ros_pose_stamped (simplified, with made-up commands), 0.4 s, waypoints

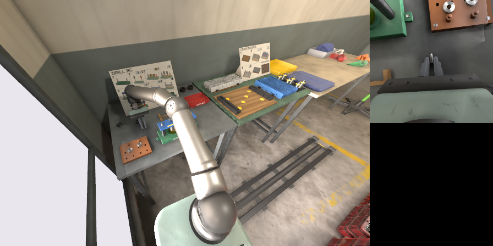R 600 165 15, -50 -3 -87, -7 100 0, 10. Base. Head -22 46. Camera 7 120 599, 64 -26 -72, -37 -93 0
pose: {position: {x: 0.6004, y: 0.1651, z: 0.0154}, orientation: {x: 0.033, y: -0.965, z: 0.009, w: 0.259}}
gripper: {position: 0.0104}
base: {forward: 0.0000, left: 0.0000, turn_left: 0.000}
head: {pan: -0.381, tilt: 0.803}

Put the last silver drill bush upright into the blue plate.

pose: {position: {x: 0.5595, y: 0.1205, z: 0.0907}, orientation: {x: -0.076, y: -0.987, z: 0.116, w: 0.082}}
gripper: {position: 0.0000}
base: {forward: 0.0001, left: -0.0001, turn_left: 0.000}
head: {pan: -0.379, tilt: 0.803}
